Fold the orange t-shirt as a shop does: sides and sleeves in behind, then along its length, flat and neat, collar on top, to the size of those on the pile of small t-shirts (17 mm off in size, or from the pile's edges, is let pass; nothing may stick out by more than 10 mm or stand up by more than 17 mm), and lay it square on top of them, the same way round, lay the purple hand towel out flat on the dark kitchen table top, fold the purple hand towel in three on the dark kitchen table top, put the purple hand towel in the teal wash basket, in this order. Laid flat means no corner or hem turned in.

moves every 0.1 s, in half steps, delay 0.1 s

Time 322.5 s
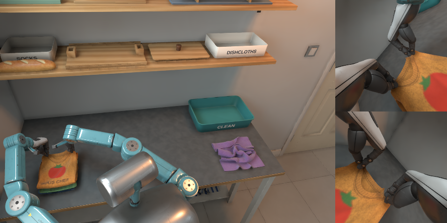C539 R389761475499600494455505589000t514539624i522549625m504546625e473724448 L360761466508600499481500402000t512451622i521456623m501448626e376733381

R498504505 L498504507
R498506507 L498504507
R498508507 L496506508
R498508507 L496508508
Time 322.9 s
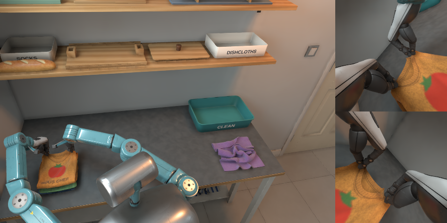C539 R389762477499600494455505589000t514539624i522549625m504546625e472725446 L359762468508600499481500402000t512451622i521456623m501448626e378733384

hold
hold
L500500500
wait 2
R500504500 L501504502
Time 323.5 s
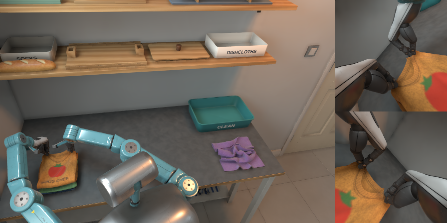C539 R388763477499600494455505589000t514539624i522549625m504546625e472726446 L359763469508600499481500402000t512451622i521456623m501448626e379733385

R502510499503500501500 L501510502501498502500
R503514501505500502500 L499514503503496501500
R503516501505500502500 L499516503502494499500
R502516499505500502500 L501514502502494499500
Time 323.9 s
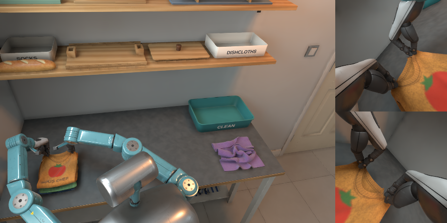C539 R389765477498600496455502589000t514539624i522549625m504546625e473726449 L359765469507600500483501401000t512451622i521456623m501448626e378735383

R502516499503500503500 L501514502502494499500
R504514499503500503500 L499514503503496501500
R504512499 L499514503503496501500
hold
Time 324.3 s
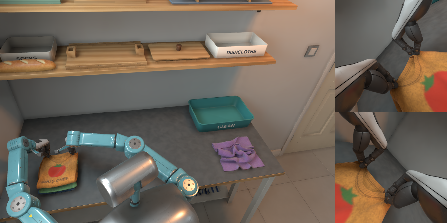C539 R389768477496600499455499589000t514539624i522549625m504546625e476727454 L359768470507600502487503401000t512451622i521456623m501448626e375738381

R500502500
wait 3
Lt507472484
Rt504528487i497483492m501495496 Lt506480490i498512494m504510494
Rt502509495i499500498m500508499 Lt505500498i500495500m503500497
Rt501492499i499514501m499517500 Lt503518502i501482502m502488499
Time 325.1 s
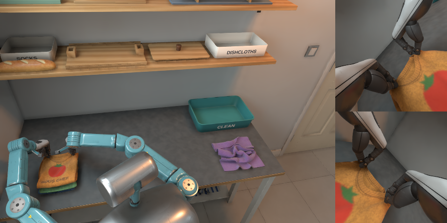C539 R389768477496600499455499589000t515539624i522550626m505547625e476727454 L359768470507600502488503401000t512451622i521455624m502447627e375738381

Rt500486500i499516500m499514500 Lt503522503i500482502m501487499
Rt500484502i499515499m499514501 Lt504522503i500483502m501489500
Rt500493501i500506499m500507501 Lt501509501i499492500m501495500
Ri500501500 Lm500499500
